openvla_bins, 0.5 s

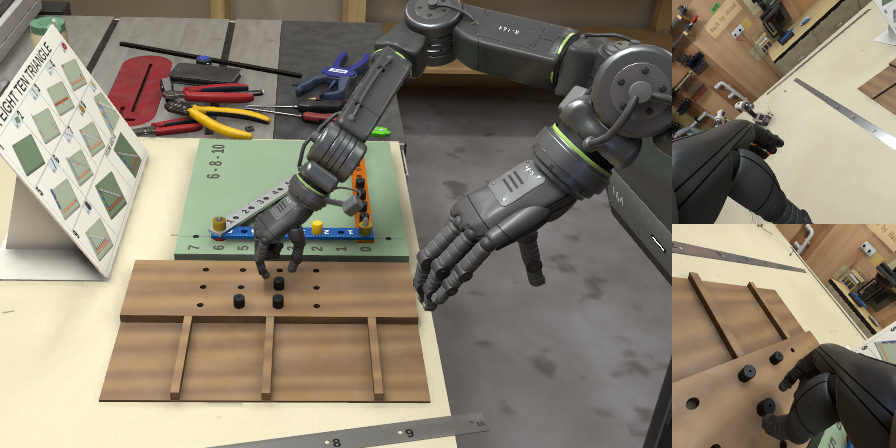R -87 68 1319, -3 84 55, -91 20 -35, 17, tips 13 18 104, 13 60 105, 5 37 62, -8 34 55, -18 33 50. L 123 48 737, -3 84 54, 98 -7 16, 81, tips 13 10 103, 18 -89 104, 3 -90 105, -11 -90 102, -24 -88 86. Base. Camera 829, 3 -84 -54

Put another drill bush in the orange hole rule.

128 140 136 126 128 128 53 128 129 128 129 127 128 128 128 128 128 128 128 128 128 128 128 128 128 128 128 128 255 128 128 128 128 128 128 128 128 128 128 128 128 128 128 128 128 128 128
